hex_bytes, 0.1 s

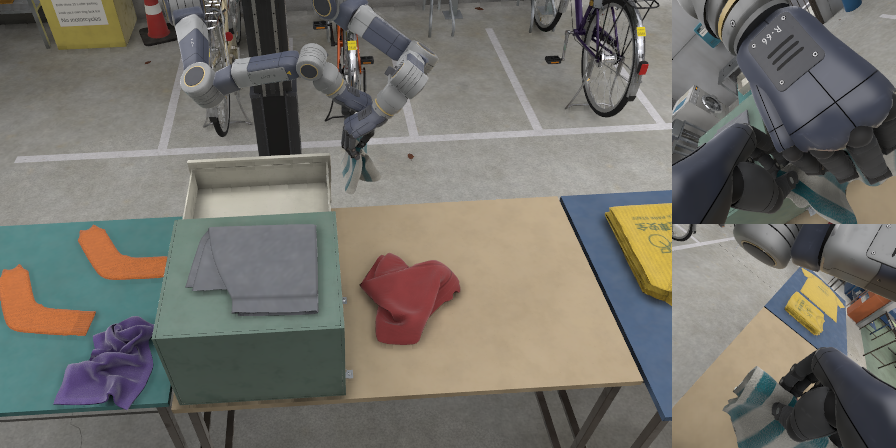R 35 955 1318, -1 100 0, 100 1 6, 4, tips 16 41 122, 20 61 126, 3 59 125, -13 54 122, -28 54 109. L 37 955 1218, 0 100 0, 100 0 6, 0, tips 22 -47 121, 23 -63 126, 4 -54 124, -13 -52 121, -28 -55 109. Base. Camera 2181, -2 71 70, 100 2 0

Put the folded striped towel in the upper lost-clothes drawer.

7EC7CE7FF800800800FFF8008008008008008008008008008008008008008008007FD7C67FE800800800FFF8008008008008008008008008008008008008008008008017FB7FF
